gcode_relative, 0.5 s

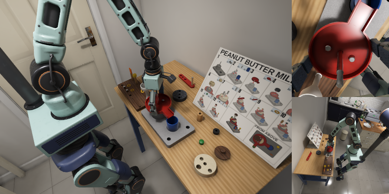R 360 -117 94, 0 0 -100, -81 -58 0, 124. Base. Camera 50 -575 640, 36 65 -67, 79 -59 -16

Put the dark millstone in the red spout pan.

G91 G1 X0.1 Y-0.1 Z3.7 A0.0 B0.0 C0.0 S135.2
